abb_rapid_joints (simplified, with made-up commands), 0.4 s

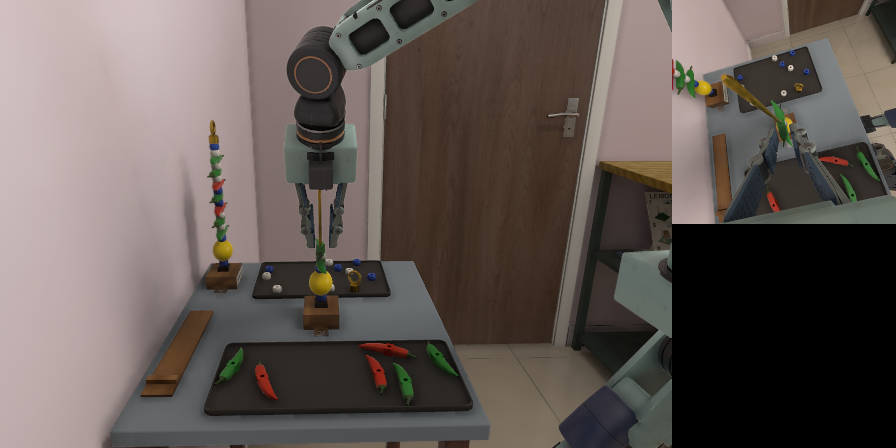R joints -23 40 -47 92 5 53 77, 542 -202 929, -3 -42 -91, -100 8 0, 22. Torso joints 286. Camera 598 501 1170, -10 -95 -30, -99 11 0
MoveAbsJ [-23.4,40.3,-47.5,92.1,4.9,53.1,77.0], v10, fine, tool0;
g_MoveTo 22.3;
Set_torso [285.9];

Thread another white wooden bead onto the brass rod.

MoveAbsJ [-27.4,31.2,-50.9,105.3,-0.4,46.1,73.2], v200, fine, tool0;
g_MoveTo 25.3;
